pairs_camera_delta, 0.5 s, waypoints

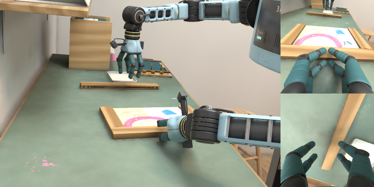R -43 -84 1273, -9 95 30, -56 -30 77, 56, tips 19 -37 131, 19 35 131, -19 35 131, -19 -35 131. L 83 101 906, -28 14 95, 96 -7 29, 4, tips 19 10 131, 19 -10 131, -19 -9 131, -19 10 131. Base. Camera 396, 10 -95 -31

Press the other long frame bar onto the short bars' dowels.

R: position x=-37 y=+6 z=+23 rotation rx=-1.0 ry=+16.4 rz=+6.2 grip=+6 thumb thumb_x=+0 thumb_y=-2 thumb_z=+0 index index_x=+0 index_y=+4 index_z=+0 middle middle_x=+0 middle_y=+4 middle_z=+0 ring ring_x=+0 ring_y=-4 ring_z=+0 | L: position x=+0 y=+2 z=+1 rotation rx=+0.0 ry=+0.1 rz=-0.1 grip=-1 thumb thumb_x=+0 thumb_y=+0 thumb_z=-1 index index_x=+0 index_y=+0 index_z=+0 middle middle_x=+0 middle_y=-5 middle_z=+2 ring ring_x=+0 ring_y=+0 ring_z=+1 | base forward=+0 left=+0 turn_left=+0.0
